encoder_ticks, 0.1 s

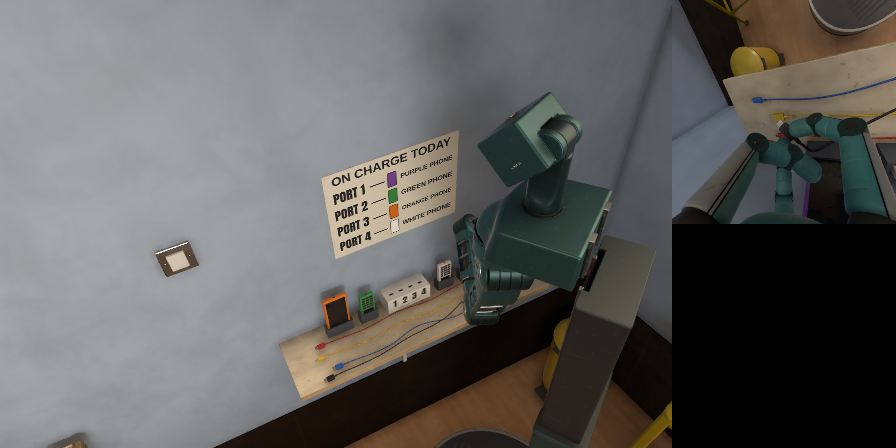R joints 57 19 93 -58 -109 -90, 193 -407 86, -17 -24 -96, 94 25 -23, 23, tips 0 29 105, 14 8 138, -12 7 137. Torso joints 766. Base. Camera -116 713 1285, 51 -57 -65, -81 -58 -12
2696,2260,3103,1391,813,1022,23,0,29,105,14,8,138,-12,7,137,766,0,0,2048

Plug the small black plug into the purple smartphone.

2724,2243,3205,1476,821,1070,8,0,29,105,3,2,131,-3,2,131,766,0,0,2048
